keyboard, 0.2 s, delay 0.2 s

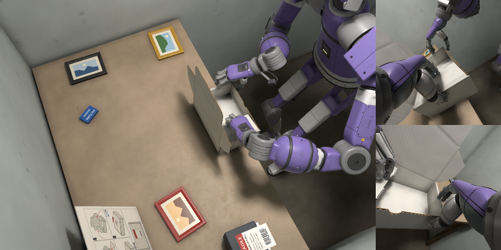R 161 1208 767, -25 97 -1, -97 -25 -3, 68, tips 15 6 124, 21 88 125, 4 90 125, -12 89 122. L 188 1212 574, -8 98 19, 38 21 -90, 61, tips 15 -9 124, 21 -83 126, 4 -85 125, -13 -81 122. Base. Camera 2092, 0 90 44, 100 0 0

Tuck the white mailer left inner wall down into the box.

R> x15 L> f2 x22 thumb -1 7 1 index 0 -4 0 middle 0 -2 0
